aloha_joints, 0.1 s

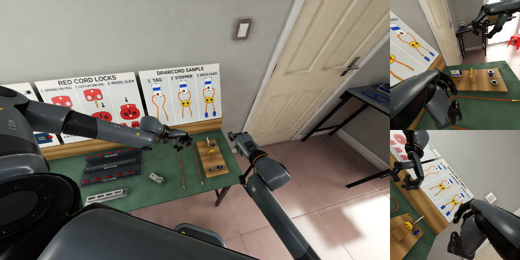R joints -6 32 -35 127 -6 -31 17, 512 -65 967, 59 19 -78, 60 55 58, 9, tips 17 29 107, 25 64 109, 6 44 75, -13 40 67. L joints 71 84 -110 124 51 -8 53, 475 169 892, -17 -29 -94, -85 53 -1, 5, tips 18 -31 108, 25 -61 109, 6 -44 75, -13 -40 67. Torso joints 703. Base. Head 15 49. Camera 126 20 1455, 64 17 -75, 26 -97 0
[1.245, 1.466, -1.921, 2.158, 0.886, -0.140, 0.920, 0.05, 0.018, -0.031, 0.108, 0.025, -0.061, 0.109, 0.006, -0.044, 0.075, -0.013, -0.040, 0.067, -0.103, 0.562, -0.619, 2.224, -0.104, -0.547, 0.291, 0.09, 0.017, 0.029, 0.107, 0.025, 0.064, 0.109, 0.006, 0.044, 0.075, -0.013, 0.040, 0.067, 0.703, 0.000, 0.000, 0.000, 0.260, 0.850]

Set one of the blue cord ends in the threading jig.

[1.246, 1.465, -1.922, 2.157, 0.886, -0.140, 0.920, 0.05, 0.018, -0.031, 0.108, 0.025, -0.062, 0.109, 0.006, -0.044, 0.075, -0.013, -0.040, 0.067, -0.049, 0.586, -0.646, 2.238, 0.022, -0.697, 0.338, 0.09, 0.017, 0.028, 0.107, 0.025, 0.064, 0.109, 0.006, 0.044, 0.074, -0.013, 0.040, 0.067, 0.703, 0.000, 0.000, 0.000, 0.259, 0.850]
